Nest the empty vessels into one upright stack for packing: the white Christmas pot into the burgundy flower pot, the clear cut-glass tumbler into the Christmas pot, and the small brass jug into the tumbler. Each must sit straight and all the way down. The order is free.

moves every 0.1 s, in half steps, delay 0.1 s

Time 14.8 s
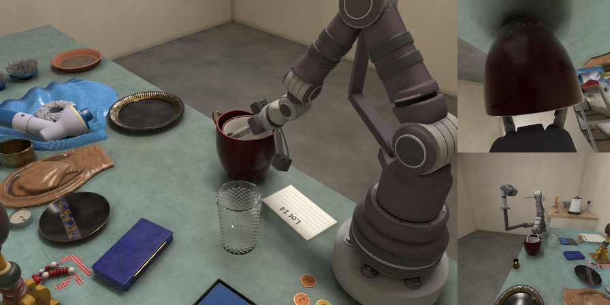C537 R501614420458569559419500442061e539539381

R500506500500500500490
R500502500500500500487
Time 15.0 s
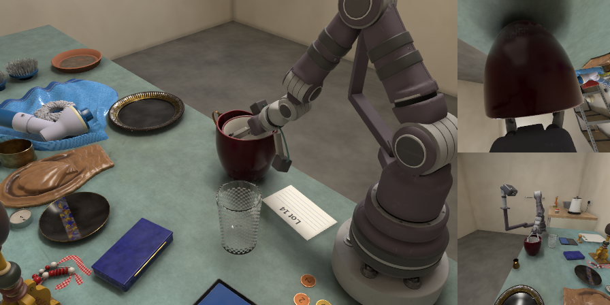C537 R501615420458569559419500442054e539539382

hold
hold
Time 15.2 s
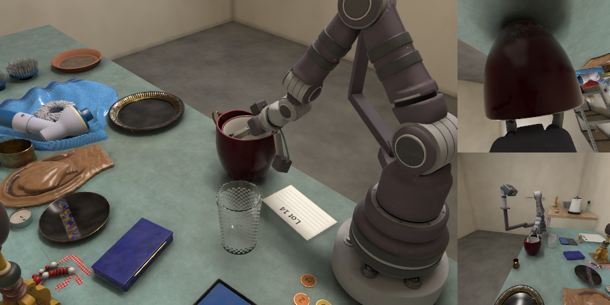C537 R501615419458569559419500442052e539539382

hold
hold
